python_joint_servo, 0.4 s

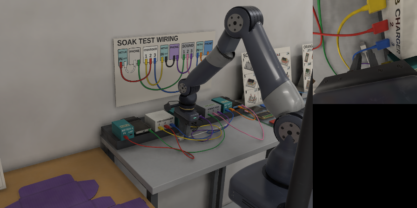R joints -10 42 93 -1 40 -78, 508 77 23, 8 0 -100, 100 -1 8, 23. Torso joints 524. Base. Camera -379 798 591, 78 -51 -35, -54 -84 1
arm.servo_j([-0.175, 0.740, 1.630, -0.021, 0.693, -1.368])
arm.gripper.move(0.023)
torso.move(0.524)
base.move(0.000, 0.000, 0.000)

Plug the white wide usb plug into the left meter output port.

arm.servo_j([-0.200, 0.771, 1.618, -0.025, 0.676, -1.339])
arm.gripper.move(0.000)
